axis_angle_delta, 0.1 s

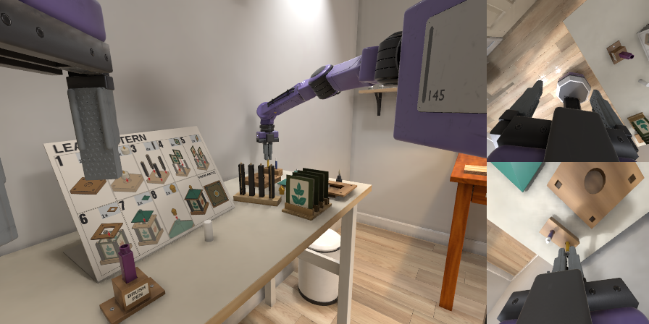R 312 -801 84, 0 0 -100, 98 20 0, 8. L 561 175 276, 0 0 -100, 0 -100 0, 94. Base. Camera 442 328 319, -1 -98 -22, -100 2 -5

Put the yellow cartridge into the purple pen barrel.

right position: 0.1 0.4 4.0; rotation: -0.13 -0.97 -0.23 0.1; gripper: 0.0
left position: 0.0 0.0 0.0
base: 0.0 0.0 0.0
